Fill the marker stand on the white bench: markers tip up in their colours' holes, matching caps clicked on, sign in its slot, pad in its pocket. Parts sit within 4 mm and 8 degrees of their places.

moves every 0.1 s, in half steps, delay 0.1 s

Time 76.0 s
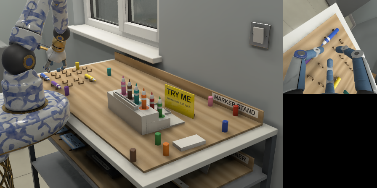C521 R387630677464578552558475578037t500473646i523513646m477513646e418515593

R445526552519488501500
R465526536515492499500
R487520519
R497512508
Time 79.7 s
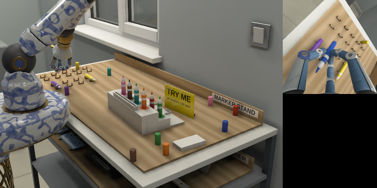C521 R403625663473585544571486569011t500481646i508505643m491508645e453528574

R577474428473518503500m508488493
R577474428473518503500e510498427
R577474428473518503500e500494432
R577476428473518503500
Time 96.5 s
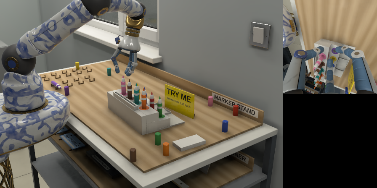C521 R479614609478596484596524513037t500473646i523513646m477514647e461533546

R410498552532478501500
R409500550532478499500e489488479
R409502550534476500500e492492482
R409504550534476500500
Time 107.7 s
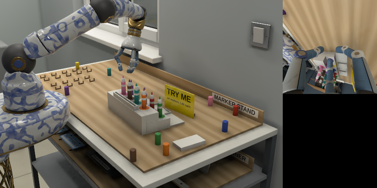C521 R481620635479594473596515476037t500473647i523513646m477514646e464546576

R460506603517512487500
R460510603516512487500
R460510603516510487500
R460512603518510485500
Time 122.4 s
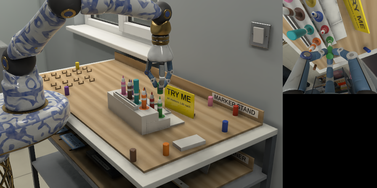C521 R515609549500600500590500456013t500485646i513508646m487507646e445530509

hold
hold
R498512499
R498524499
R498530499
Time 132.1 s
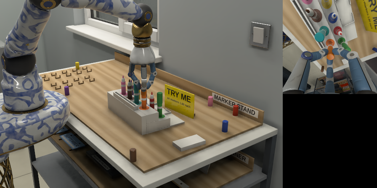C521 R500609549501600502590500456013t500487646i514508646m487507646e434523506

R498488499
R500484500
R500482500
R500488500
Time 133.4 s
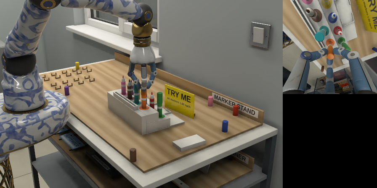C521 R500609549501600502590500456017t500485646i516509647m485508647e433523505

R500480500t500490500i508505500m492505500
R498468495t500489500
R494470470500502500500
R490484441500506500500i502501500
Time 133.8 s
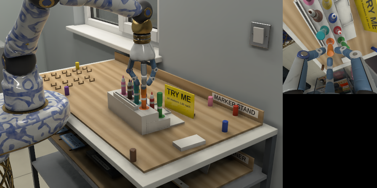C521 R500605548501600502590500456031t500477646i521512647m479512647e432522506

R487506420499506502500e464498476
R484524411499506502500
R485534407499508502500
R483540406497508501500
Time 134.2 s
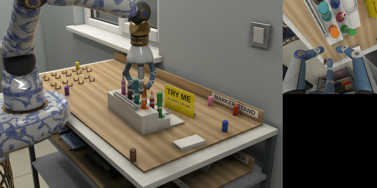C521 R498606533501600502588500452038t500473646i523513647m477513647e424521500

R484544409498508499500
R484544411498508499500
R484546411497508501500
R486548412497508501500
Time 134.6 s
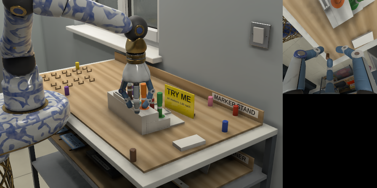C521 R494615513501600501585500447038t500473646i523513647m477513647e419526493

R486554416500508500500
R488556423498508499500
R490550445498506499500
R494540470
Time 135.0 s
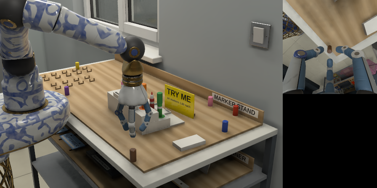C521 R491627495500600501581500442038t500473646i523513647m477513647e416532485

R497526486
R500514496
hold
R501502503
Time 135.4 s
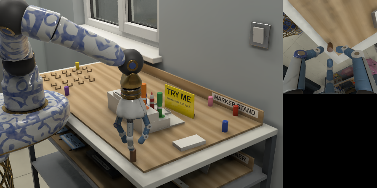C521 R491633490500600500581500441038t500473646i523513647m477513647e416536483

hold
R500500500
hold
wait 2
R501512498499502502500t500504500i495497500m504497500
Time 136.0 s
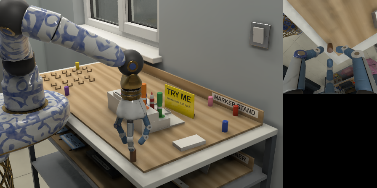C521 R491633491500600500581500441038t500473646i523513647m477513647e417536483

R501524498
R501530498t500504500i495497500m505497500
R499530497t500504501i495497500m505498500
R500522500t500504501i495497500m505498500
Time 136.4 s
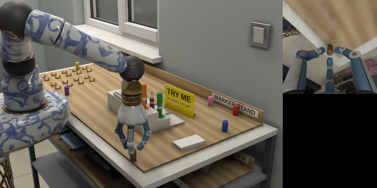C521 R491638490499600500580500440028t500477646i519511647m481511647e418538482

R502514501t500505500i495497500m505498500
R500506500t500506500i495497500m505497500
Rt500506500i495497500m505497500
Rt500501499i498499499m502499499
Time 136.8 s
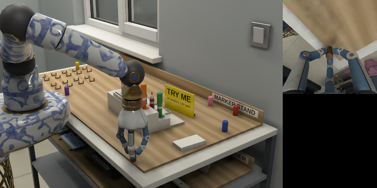C521 R491641490500600500580500440017t500483647i514508647m486509647e419539481

Rt500508495i489494493m510494493
Rt500515491i480489486m519489487
Rt500519489i476486483m524486483
R500500500i478487485m523486485
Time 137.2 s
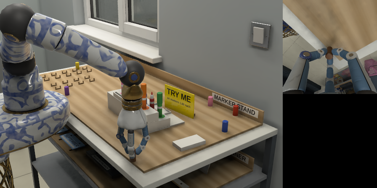C521 R491641490500600500580500440014t500484646i511507646m487508646e419539482

R500498500
R500486500t500518491
R499472504
R499456519
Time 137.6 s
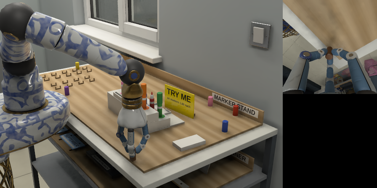C521 R491639490500600500580500440013t500484646i511507646m487508646e419539482

R500444540
R498436563
R498434580
R498436591
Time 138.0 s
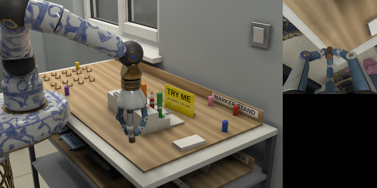C521 R490627500500600500580500440013t500484646i511507646m487508646e417532486

R497440595
R496444597
R498446597
R498446599
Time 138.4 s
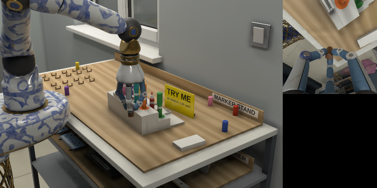C521 R490614520500600500580500440013t500484646i511507646m487508646e417522496

R498448599
R499450600500498500500
R499452600t500518490i480487486m522486484
R499454602
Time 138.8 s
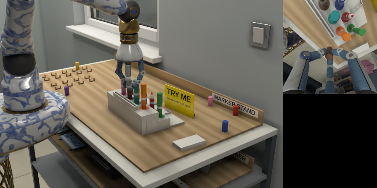C521 R489603542500600499581499441013t500484646i511507646m487508646e419516505

R498460604
R497470606e528484551
R499484602e533490550
R498506576
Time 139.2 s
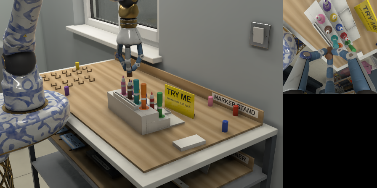C521 R488595564500600499581500441013t500484646i511507646m487508646e424512516

R499524542
R500526517
R500516504
R500508500
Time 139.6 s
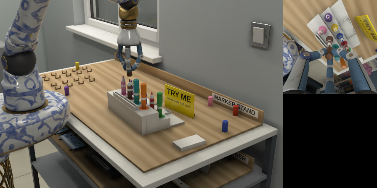C521 R488599573500600500581500441013t500484646i511507646m487508646e430512521

hold
hold
hold
hold
R500510500501500503500
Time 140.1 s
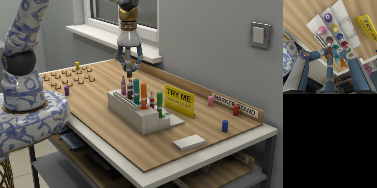C521 R488600573500600500581500441013t500484646i511507646m487508646e430513521

R500522500502500505500
R500528500503500503500m522485485
R500526500
R500524500502500501500
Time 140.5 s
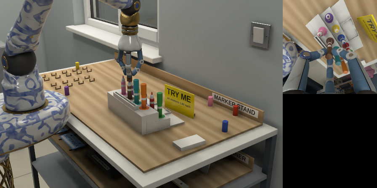C521 R488605573498600501581503441013t500484646i511507646m487508646e433514520

R500524500
R500522500
R498518499
R500512500
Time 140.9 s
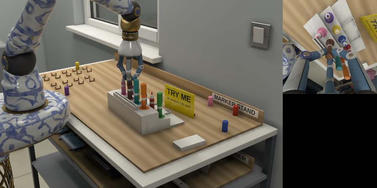C521 R488609573497600502581504441013t500484646i511507645m487508646e435516519

hold
R500500500
R500488500i481487487m521485485
R500484500
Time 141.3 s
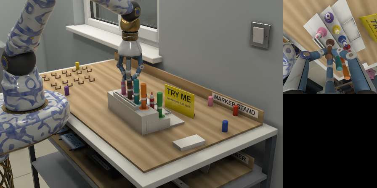C521 R488609573497600502581504441013t500484646i511507645m487508646e435516519

R500482500
R500488500
hold
hold
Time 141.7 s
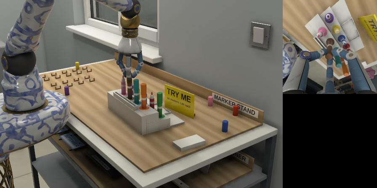C521 R488606573497600502581503441013t500484646i511506645m487507646e434515519

hold
R500512500t500510495i490493494m512492493
R500522500t500501500i499500500m501500500
R500516500t500499500i501500500m499500500
Rt500499500i501501500m499501500
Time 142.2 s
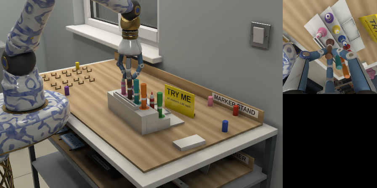C521 R488609573497600502581504441015t500483646i512507646m486508646e435516519

Rt500498499i501501499m499501499
R500496500t500498500i502501500m498501500
R500480500t500491500i510506500m491505500
R495466502
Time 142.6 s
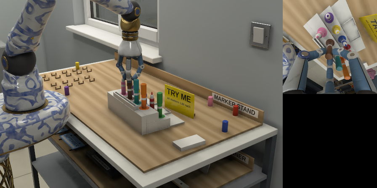C521 R488609573497600502581504441019t500481646i514508646m485509646e435516519

R476470519498502499500t500495500m494503500
R453480540498504499500i503502501e471472528
R433496554500504500500e477478523
R424510562500504500500e487488517
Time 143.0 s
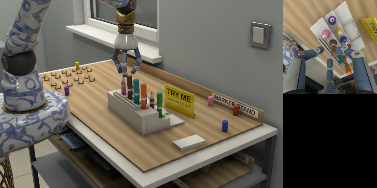C521 R483603577498600501580503440037t500473646i523513646m477513646e430512522

R422518561500506500500e501496513
R423522563500506500500e509498516
R423526563500506500500
R423526563500506500500e510496536
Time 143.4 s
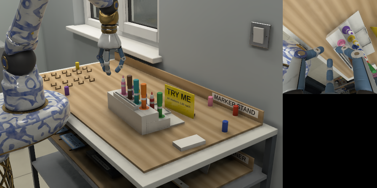C521 R464607592499600501577501437037t500473646i523514647m477513646e429509528

R423526563500506500500e518500537
R424528562e514496548
R424530562502504501500
R425530564502506501500
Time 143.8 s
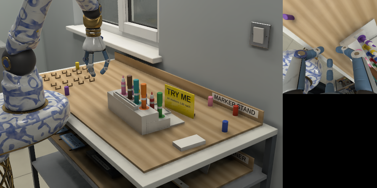C521 R448613605499600500575501434037t500473646i523514647m477513646e431508539

R426530562500506500500
R427530560500506500500
R426532562501506498500
R428534563503506499500
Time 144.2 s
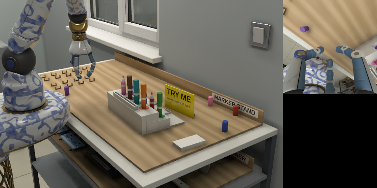C521 R433619617499600500572500431037t500473646i523514647m477513646e432508551

R429538561502504501500
R432542556502504501500
R448540543
R467534526502502501500
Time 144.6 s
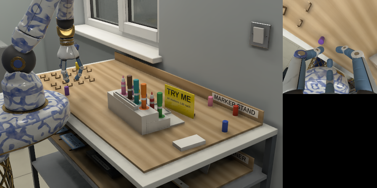C521 R418627629500600500570500428037t500473646i523514647m477513646e433511569

R485522512
R497512503
R500506500
hold
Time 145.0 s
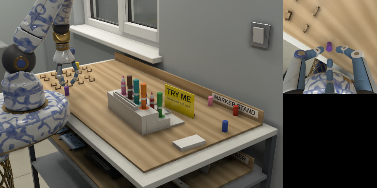C521 R413633633500600500569500427037t500473646i523514647m477513646e434515577

hold
hold
hold
R499512502t500504501i496497500m503498501
R498524506
